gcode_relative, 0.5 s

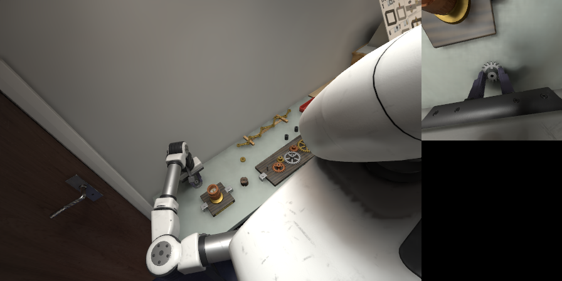R 706 126 22, 0 -1 -100, 5 100 -1, 29. Base. Camera 148 202 746, 68 -26 -68, -56 -79 -26

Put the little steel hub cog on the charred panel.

G91 G1 X0.2 Y0.1 Z-0.7 A0.0 B0.0 C0.0 S0.0
